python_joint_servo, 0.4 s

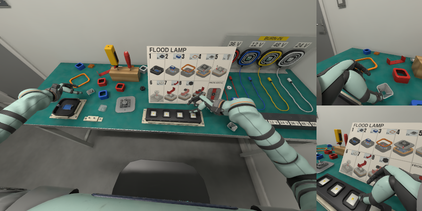R joints 19 47 -19 130 70 -69 77, 427 -124 97, -6 65 -76, 100 10 0, 18, tips 13 18 105, 13 61 105, 6 36 62. L joints 3 72 -3 92 67 -32 82, 527 509 69, 50 -49 -72, -70 -72 0, 34, tips 13 -8 105, 13 -71 106, 5 -37 63. Torso joints 223. Base. Camera 146 7 532, 54 5 -84, 7 -100 -1
right.servo_j([0.333, 0.823, -0.323, 2.267, 1.215, -1.212, 1.344])
right.gripper.move(0.018)
right.move_thumb(0.013, 0.018, 0.105)
right.move_index(0.013, 0.061, 0.105)
right.move_middle(0.006, 0.036, 0.062)
left.servo_j([0.055, 1.254, -0.058, 1.614, 1.163, -0.563, 1.433])
left.gripper.move(0.034)
left.move_thumb(0.013, -0.008, 0.105)
left.move_index(0.013, -0.071, 0.106)
left.move_middle(0.005, -0.037, 0.063)
torso.move(0.223)
base.move(0.000, 0.000, 0.000)

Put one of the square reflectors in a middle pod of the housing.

right.servo_j([0.208, 0.814, -0.235, 2.342, 1.041, -1.262, 1.546])
right.gripper.move(0.034)
right.move_thumb(0.013, 0.007, 0.105)
right.move_index(0.013, 0.071, 0.105)
right.move_middle(0.005, 0.037, 0.062)
